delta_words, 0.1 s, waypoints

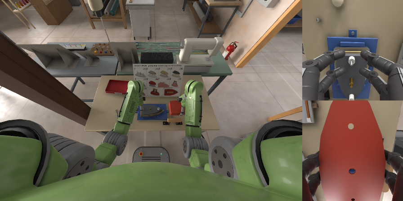R 235 701 339, -1 100 0, 2 0 -100, 94, tips 19 -56 148, 18 54 147, -18 57 147, -18 -59 147. L -89 716 355, 0 100 1, -1 -1 100, 26, tips 18 21 147, 18 -21 146, -18 -21 147, -18 20 147. Base. Head 0 60. Camera 823, 0 87 50, 100 0 0

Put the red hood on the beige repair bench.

R right 52 down 12 near 4 ccw 1 close 15t500528499i500454493m500452494r500551493 L away 1 tipaway 0 close 1t500500500i500500501m500500500r500501500 B500500500 E500499
